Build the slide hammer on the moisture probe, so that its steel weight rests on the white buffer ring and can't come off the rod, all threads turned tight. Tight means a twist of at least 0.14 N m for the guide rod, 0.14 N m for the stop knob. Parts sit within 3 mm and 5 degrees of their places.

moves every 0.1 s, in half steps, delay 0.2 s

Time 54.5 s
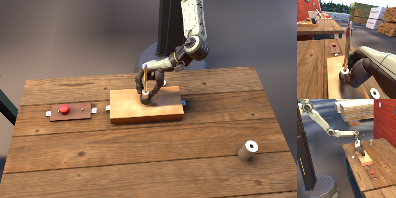C557 R499699389474587457414500551023t510535647i531578650m508575649r486552568e543633485

R512480520t507486501i500510499m501514500r500497508
R519468532t503491501i500508500r500499506
R523458539r500499504
R526456541
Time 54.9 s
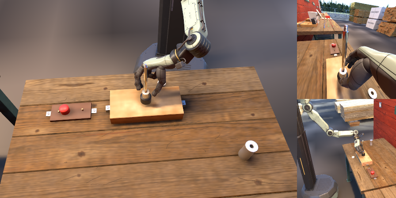C557 R501696392475587457414500551050t519521648i531589650m508591649r486549576e543634488

R522462535i500501500r500500502
R515474525t500501500m500500501r500500501
hold
R501498502
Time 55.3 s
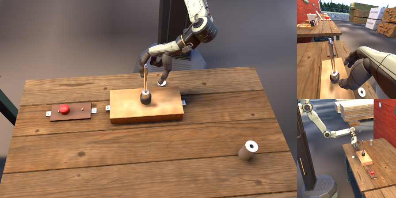C557 R506687400475587457414500551054t519519649i531592650m509592649r486548579e545640498

hold
R500500500
Rt500499500i499501500m500500499
Rt500493501i498509501m499491496
Rt500482502i494519502m498469476
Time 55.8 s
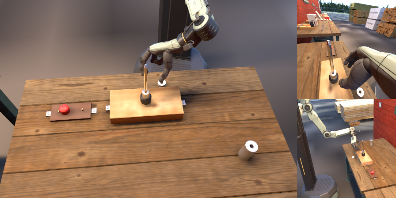C557 R506686401475587457414500551054t519520649i531593650m509592650r486548580e545640499

Rt501473500i492526499m499465458
Rt501478498i493522497m500473453
Rt500485497i494513497m501489465
hold
